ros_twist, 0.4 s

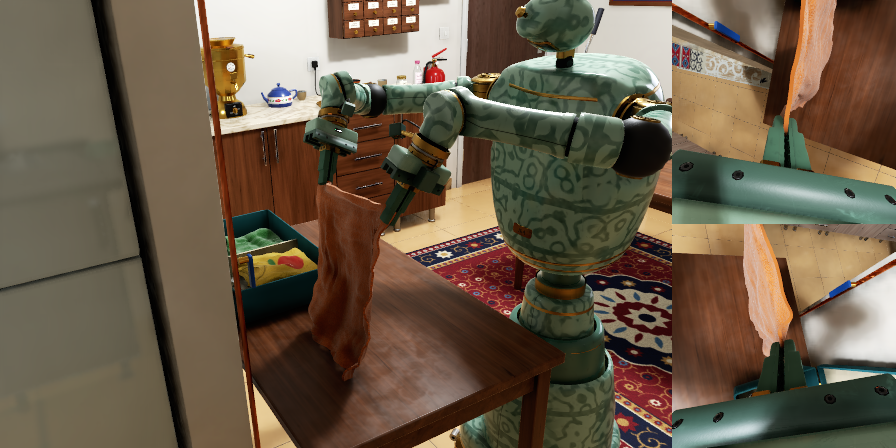R 615 -116 1130, 41 44 -80, 89 0 46, 4. L 613 133 1127, 45 -21 -87, -89 0 -46, 3. Base. Camera 1131 953 1520, -41 -83 -38, -88 46 -5

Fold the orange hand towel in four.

right_twist: {linear: {x: -0.114, y: 0.000, z: -0.080}, angular: {x: 0.01, y: 0.12, z: -0.01}}
right_gripper: {position: 0.000}
left_twist: {linear: {x: -0.113, y: -0.001, z: -0.078}, angular: {x: 0.01, y: 0.13, z: 0.00}}
left_gripper: {position: 0.000}
cmd_vel: {linear: {x: 0.000, y: 0.000}, angular: {z: 0.000}}
